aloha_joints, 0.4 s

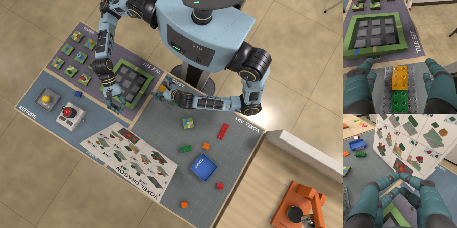R joints -12 50 -6 127 63 -47 70, 453 -172 166, 55 59 -59, 73 -68 0, 0, tips 19 -7 130, 19 7 130, -19 6 131, -19 -7 130. L joints 4 29 -56 123 49 -64 48, 229 -73 72, -12 -71 -69, -99 16 0, 105, tips 19 61 132, 19 -61 133, -19 -61 132, -19 61 133. Torso joints 782. Base. Camera 457 138 1115, -12 -9 -99, -53 85 -1
[0.068, 0.505, -0.973, 2.144, 0.850, -1.109, 0.840, 0.94, 0.019, 0.061, 0.132, 0.019, -0.061, 0.133, -0.019, -0.061, 0.132, -0.019, 0.061, 0.133, -0.208, 0.873, -0.112, 2.222, 1.107, -0.819, 1.214, 0.00, 0.019, -0.007, 0.130, 0.019, 0.007, 0.130, -0.019, 0.006, 0.131, -0.019, -0.007, 0.130, 0.782, 0.000, 0.000, 0.000]

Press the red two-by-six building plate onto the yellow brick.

[0.084, 0.518, -0.964, 2.172, 0.873, -1.143, 0.845, 0.84, 0.019, 0.053, 0.132, 0.019, -0.054, 0.131, -0.019, -0.054, 0.131, -0.019, 0.054, 0.131, -0.209, 0.873, -0.112, 2.222, 1.107, -0.819, 1.213, 0.00, 0.019, -0.005, 0.129, 0.019, 0.003, 0.128, -0.019, 0.003, 0.129, -0.019, -0.003, 0.129, 0.782, 0.000, 0.000, 0.000]
